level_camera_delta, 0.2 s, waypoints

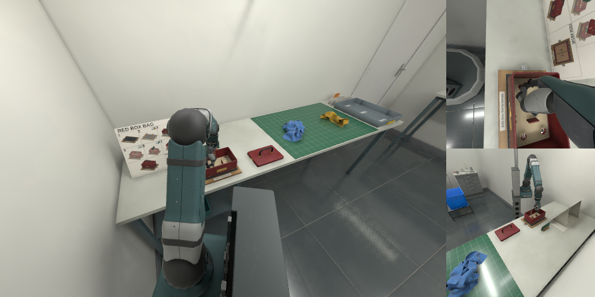R -31 629 575, 56 80 -22, -74 60 30, 0, tips 33 78 95, 28 109 122, 5 41 64. Base. Head -83 41. Camera 723, 0 66 75, 100 0 0

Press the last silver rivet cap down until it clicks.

R502506499500500500500t501500500i501502500m500500500 B500500500
